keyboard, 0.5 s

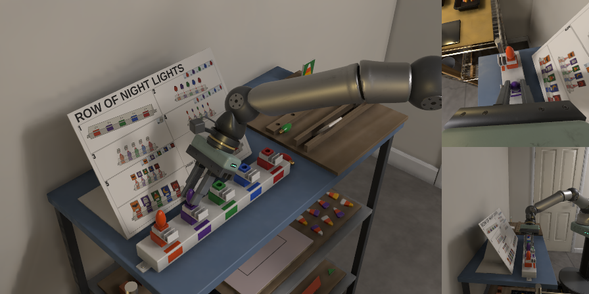R -66 741 802, -49 76 -42, -65 0 76, 20. Base. Camera 1703, 0 61 80, 100 0 0

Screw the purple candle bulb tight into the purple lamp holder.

> d1 f1 s1 e36 l1 x4
